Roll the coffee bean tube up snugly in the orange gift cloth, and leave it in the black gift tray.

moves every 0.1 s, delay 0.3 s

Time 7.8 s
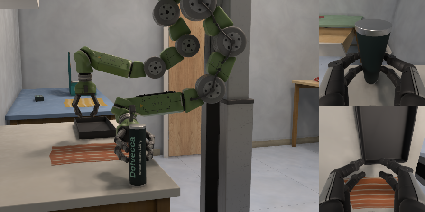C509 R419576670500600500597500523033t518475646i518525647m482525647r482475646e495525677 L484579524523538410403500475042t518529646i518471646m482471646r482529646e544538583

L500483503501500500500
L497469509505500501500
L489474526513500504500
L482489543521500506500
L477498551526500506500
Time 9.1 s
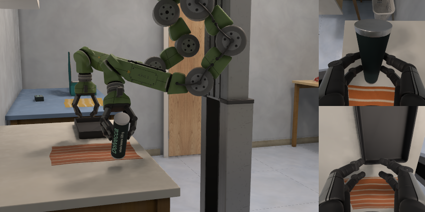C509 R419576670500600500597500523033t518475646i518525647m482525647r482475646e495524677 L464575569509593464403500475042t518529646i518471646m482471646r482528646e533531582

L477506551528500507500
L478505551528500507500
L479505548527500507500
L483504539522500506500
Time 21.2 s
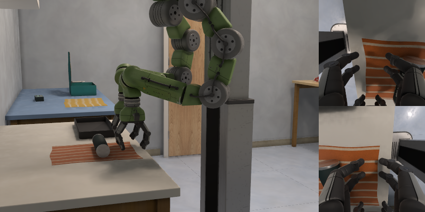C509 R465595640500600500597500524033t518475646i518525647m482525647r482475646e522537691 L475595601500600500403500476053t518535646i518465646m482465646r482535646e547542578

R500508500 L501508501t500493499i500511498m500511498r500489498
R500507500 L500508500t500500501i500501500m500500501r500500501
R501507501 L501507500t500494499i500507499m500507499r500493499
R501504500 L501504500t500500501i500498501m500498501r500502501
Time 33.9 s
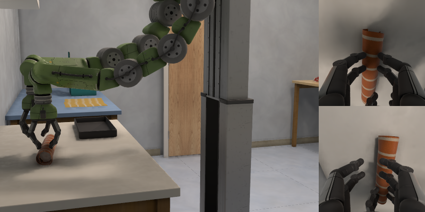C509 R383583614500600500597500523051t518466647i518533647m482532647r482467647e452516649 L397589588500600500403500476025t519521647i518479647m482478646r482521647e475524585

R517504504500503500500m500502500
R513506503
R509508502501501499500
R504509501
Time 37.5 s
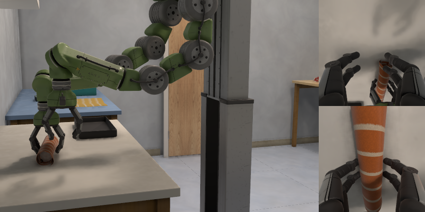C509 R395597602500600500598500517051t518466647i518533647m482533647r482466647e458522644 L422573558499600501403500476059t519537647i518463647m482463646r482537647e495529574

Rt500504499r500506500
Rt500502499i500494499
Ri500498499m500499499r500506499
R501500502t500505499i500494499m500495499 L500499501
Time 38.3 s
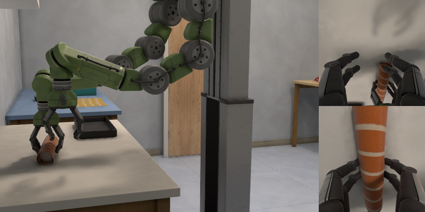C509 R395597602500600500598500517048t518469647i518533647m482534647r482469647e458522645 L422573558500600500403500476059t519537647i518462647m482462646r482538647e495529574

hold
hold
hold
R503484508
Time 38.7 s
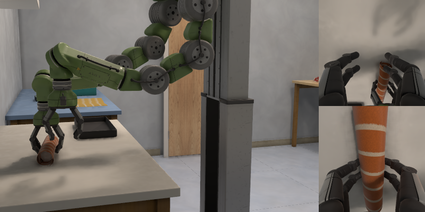C509 R395597602500600501598500517048t518469647i518533647m482534647r482469647e458522645 L422573558500600500403500476059t519537647i518462647m482462646r482538647e495529574

R504468514
R504459518 L501499502
R506459522
R509467531
R512478542500499500500
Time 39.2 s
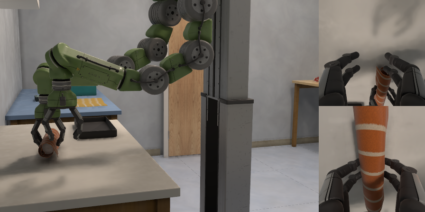C509 R396587607500600500598500517048t518469647i518533647m482534647r482469647e461523648 L422573558500600500403500476059t519537647i518462647m482462646r482538647e495529574

R514489552500498500500
R515495559500498499500
R516498562500498499500
R517498563501497500500
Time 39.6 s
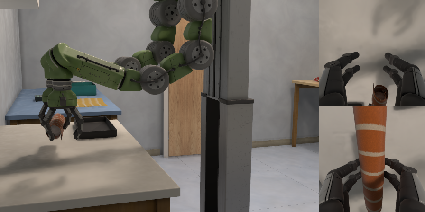C509 R401577626499600500598501519048t518469647i518533647m482534647r482469647e469525659 L422573558500600500403500476059t519537647i518462647m482462646r482538647e495529574

R517498562501497500500
R517498561
R517498561501498499500
R516499561501497499500
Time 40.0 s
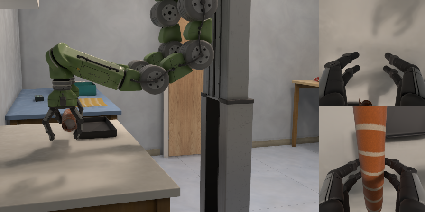C509 R408577653499600499597501523048t518469647i518533647m482534647r482469647e481528671 L422573558500600500403500476059t519537647i518462647m482462646r482538647e495529574

R515500557
R514501553501498500500
R513502550
R513504548501499500500
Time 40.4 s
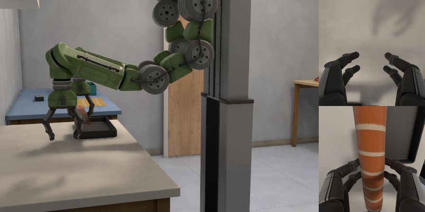C509 R414577678500600499597500525048t518469647i518533647m482534647r482469647e490528678 L422573558500600500403500476059t519537647i518462647m482462646r482538647e495529574

R512504541501499500500
R510503533501499500500
R506501519
hold
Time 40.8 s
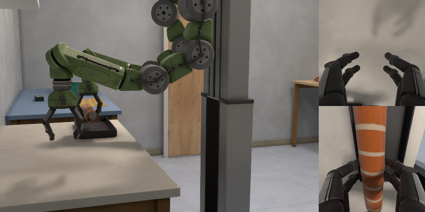C509 R419579697500600499596500527048t518469647i518533647m482534647r482469647e494529681 L422573558500600500403500476059t519537647i518462647m482462646r482538647e495529574

R501499500
hold
hold
hold
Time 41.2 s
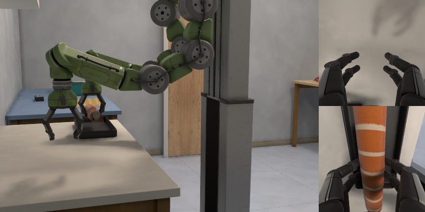C509 R420579700500600500596500528048t518469647i518533647m482534647r482469647e494529681 L422573558500600500403500476059t519537647i518462647m482462646r482538647e495529574

R501498499
hold
hold
hold
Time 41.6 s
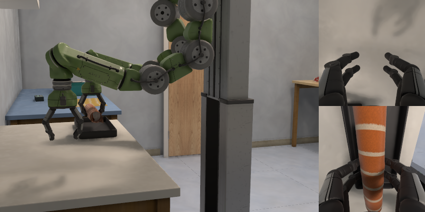C509 R420579700500600500596500528048t518469647i518533647m482534647r482469647e494529681 L422573558500600500403500476059t519537647i518462647m482462646r482538647e495529574

hold
hold
R500500501
R498508512
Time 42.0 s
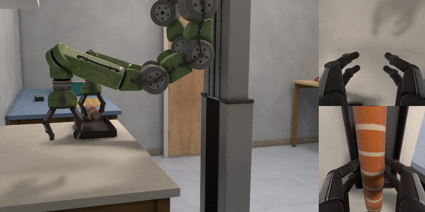C509 R420579700500600500596500528048t518469647i518533647m482534647r482469647e494529681 L422573558500600500403500476059t519537647i518462647m482462646r482538647e495529574

R497517523
R499523523
R502524516
R509519509
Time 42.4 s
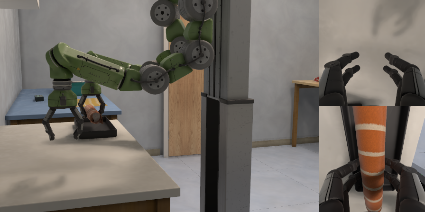C509 R419585706500600500596500528048t518469647i518533647m482534647r482469647e492530683 L422573558500600500403500476059t519537647i518462647m482462646r482538647e495529574

R514513505501501501500
R515511503 L502499499
R511510502
R506506501
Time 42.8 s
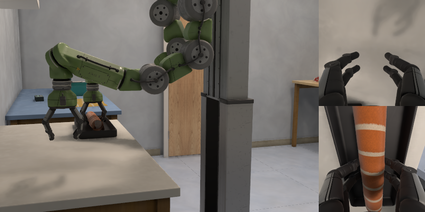C509 R422593710500600500596500527048t518469647i518533647m482534647r482469647e494533683 L422573558500600500403500476059t519537647i518462647m482462646r482538647e495529574

hold
hold
Ri500477494
hold
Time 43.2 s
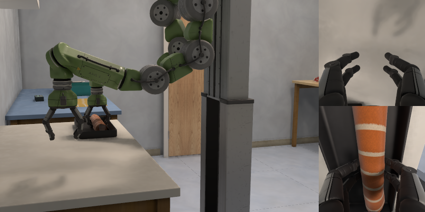C509 R424595711500600500596500527047t518469647i518533647m482534647r482469647e496534682 L422573558500600500403500476059t519537647i518462647m482462646r482538647e495529574

Rt500513497i500480495m500480495r500519495
Rt500503499i500492498m500491498r500507498
Rt500493500i500504500m500503500r500494500
Rt500491500i500508500m500507500r500490500
Rt500490500i500509500m500509500r500490500
Rt500495500i500506500m500506500r500493500
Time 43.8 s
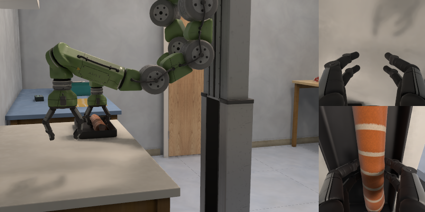C509 R424595711500600500596500527049t518467647i518533647m482533646r482468647e496534682 L422573558500600500403500476059t519537647i518462647m482462646r482538647e495529574

Ri500502500m500502500r500498500
hold
Rt500501500
hold
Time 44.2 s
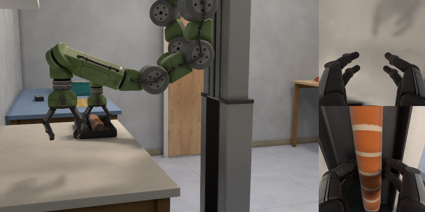C509 R424595711500600500596500527066t518459647i518541647m482541647r482459647e496534682 L422573558500600500403500476059t519537647i518462647m482462646r482538647e495529574

hold
hold
R501486500
R501474500
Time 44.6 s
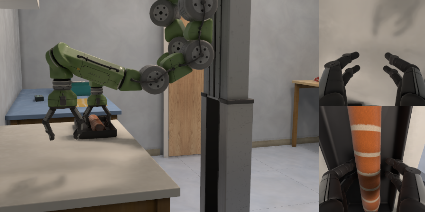C509 R424595711500600500596500527065t518459647i518541647m482541647r482459647e496534682 L422573558500600500403500476059t519537647i518462647m482462646r482538647e495529574

R501468500
R501467500
R501463500
R501460500
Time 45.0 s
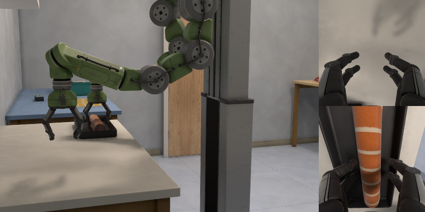C509 R424588711499600500596500527065t518460647i518541647m482541647r482459647e496531682 L422573558500600500403500476059t519537647i518462647m482462646r482538647e495529574

R501464500
R500471500
R501484499
R501494499
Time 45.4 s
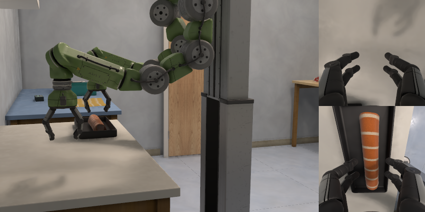C509 R424572711499600501596501527065t518460647i518541647m482541647r482459647e495525683 L422573558500600500403500476059t519537647i518462647m482462646r482538647e495529574

R501499500
hold
hold
hold
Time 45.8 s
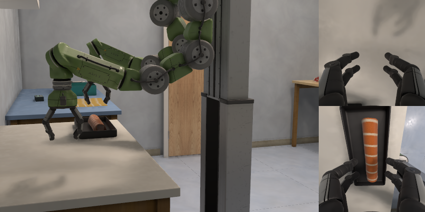C509 R424567710500600500596500527065t518460647i518541647m482541647r482459647e494523683 L422573558500600500403500476059t519537647i518462647m482462646r482538647e495529574

hold
hold
hold
hold
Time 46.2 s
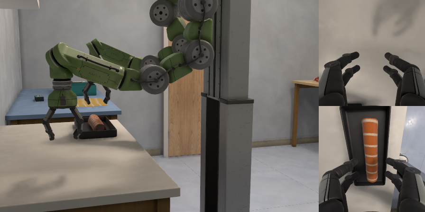C509 R424567711500600500596500527065t518460647i518541647m482541647r482459647e494523683 L422573558500600500403500476059t519537647i518462647m482462646r482538647e495529574

hold
hold
hold
hold
